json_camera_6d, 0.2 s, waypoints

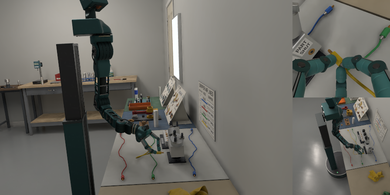R 51 293 1361, 60 75 -29, -79 61 -6, 10, tips 0 -18 153, 9 5 149, -9 5 149. Base. Camera 646, -6 -98 -20
{"arm": {"position": [0.051, 0.293, 1.361], "rotation": [-0.129, -0.262, -0.956, -0.788, 0.613, -0.061], "gripper": 0.010, "thumb": [0.000, -0.018, 0.153], "index": [0.009, 0.005, 0.149], "middle": [-0.009, 0.005, 0.149]}, "base": [0.000, 0.000, 0.000]}

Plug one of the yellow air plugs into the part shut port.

{"arm": {"position": [0.066, 0.296, 1.380], "rotation": [-0.017, -0.311, -0.950, -0.764, 0.617, -0.188], "gripper": 0.000, "thumb": [0.000, -0.019, 0.153], "index": [-0.003, -0.002, 0.141], "middle": [0.003, -0.002, 0.141]}, "base": [0.000, 0.000, 0.000]}
